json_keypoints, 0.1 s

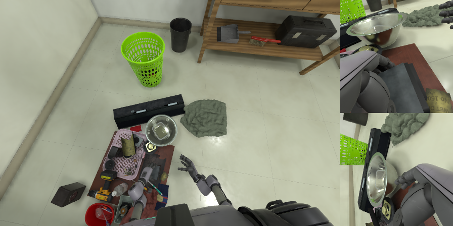R 169 -83 177, 48 88 4, 69 -35 -63, 96, tips 15 -10 124, 26 103 125, 5 103 125, -16 103 122, -39 99 105. L 123 128 65, -10 -39 -92, -97 24 1, 91, tips 5 7 122, 25 -100 125, 5 -97 126, -15 -96 122, -36 -86 110. Base. Head -9 69. Camera 215 -8 1104, 36 -5 -93, -15 -99 0
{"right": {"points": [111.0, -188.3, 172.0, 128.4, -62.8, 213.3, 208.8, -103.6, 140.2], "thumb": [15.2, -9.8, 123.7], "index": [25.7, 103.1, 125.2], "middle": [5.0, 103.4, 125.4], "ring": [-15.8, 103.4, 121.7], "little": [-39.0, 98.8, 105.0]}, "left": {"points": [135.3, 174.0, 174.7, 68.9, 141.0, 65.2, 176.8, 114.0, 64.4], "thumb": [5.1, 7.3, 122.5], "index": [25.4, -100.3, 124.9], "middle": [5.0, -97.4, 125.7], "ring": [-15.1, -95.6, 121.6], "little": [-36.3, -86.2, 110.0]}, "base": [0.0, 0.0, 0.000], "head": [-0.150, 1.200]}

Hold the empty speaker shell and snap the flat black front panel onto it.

{"right": {"points": [110.7, -188.4, 172.4, 128.2, -62.9, 213.6, 208.6, -103.7, 140.6], "thumb": [15.1, -10.4, 123.4], "index": [25.3, 103.3, 125.5], "middle": [5.0, 103.2, 125.4], "ring": [-15.7, 103.3, 121.7], "little": [-39.2, 100.1, 104.6]}, "left": {"points": [134.3, 174.0, 172.9, 68.2, 141.1, 63.3, 175.6, 114.2, 62.5], "thumb": [4.1, 6.5, 122.6], "index": [25.4, -99.7, 126.0], "middle": [5.0, -98.0, 125.7], "ring": [-15.1, -96.3, 121.8], "little": [-36.2, -87.1, 110.0]}, "base": [0.1, 0.0, 0.000], "head": [-0.151, 1.200]}
